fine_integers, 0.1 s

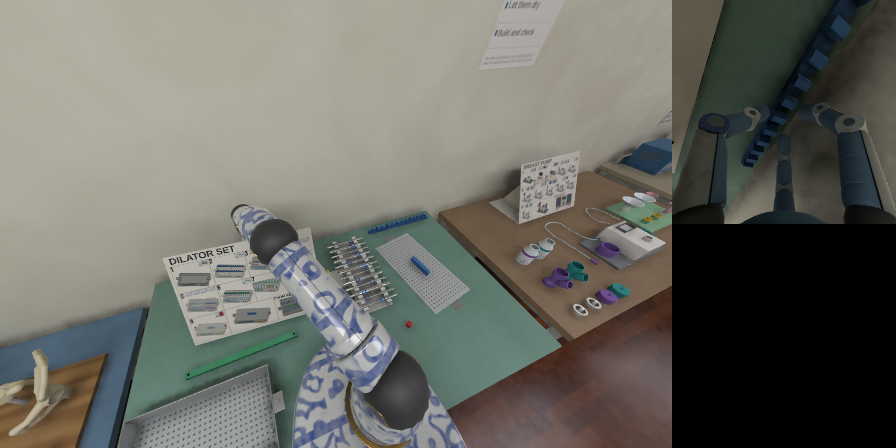R 667 221 34, 16 0 -99, 99 0 16, 39, tips 0 -28 147, 24 14 146, -24 14 146. Base. Camera 18 123 768, 67 -25 -70, -34 -94 0
66659,22051,3416,21424,21396,1711,3930,0,-2790,14664,2392,1359,14642,-2367,1408,14629,0,0,0

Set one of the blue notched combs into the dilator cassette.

66545,22006,2285,21421,21388,1747,3963,0,-2757,14681,2420,1369,14651,-2394,1428,14638,1,1,0
